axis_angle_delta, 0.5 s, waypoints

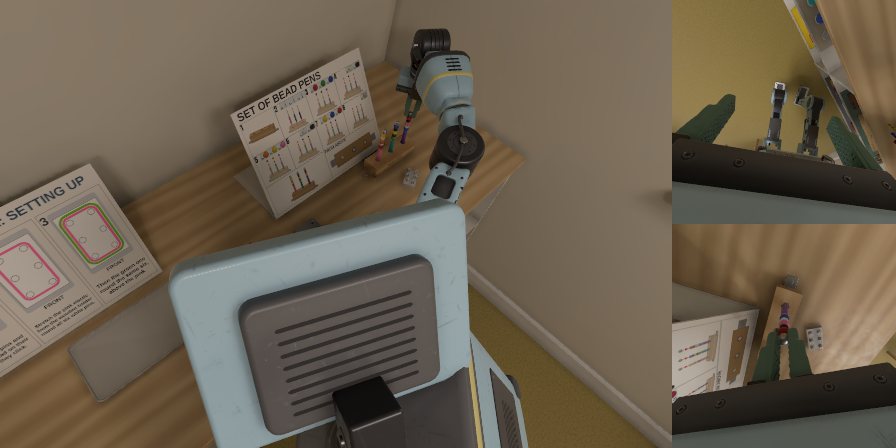R -11 -853 943, 1 0 -100, -97 23 0, 11. L 339 135 1044, 0 0 -100, 0 -100 0, 110. Base. Camera 217 66 1741, -4 -55 -83, -100 -5 8

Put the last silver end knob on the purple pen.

right position: -0.3 -0.3 -0.3; rotation: 0.00 -0.01 -1.00 6.5; gripper: 0.0
left position: 0.0 0.0 0.0
